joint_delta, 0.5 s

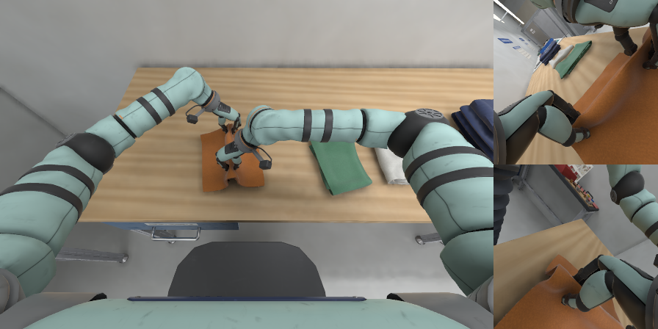R joints 75 35 -77 102 94 -54 2, 403 54 860, 0 0 -100, -2 100 0, 8, tips 12 23 105, 19 42 106, 4 45 107. L joints 64 33 -50 71 112 -79 -29, 550 55 861, 0 0 -100, -3 100 0, 7, tips 14 -24 105, 18 -44 106, 3 -44 106. Torso joints 242. Base. Head 0 53. Camera 133 1 1350, 50 0 -87, 0 -100 0

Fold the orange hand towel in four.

R565536527547571459543492t503524492i497486493m500490495 L555527505541546455576493t501478492i498516493m501508496
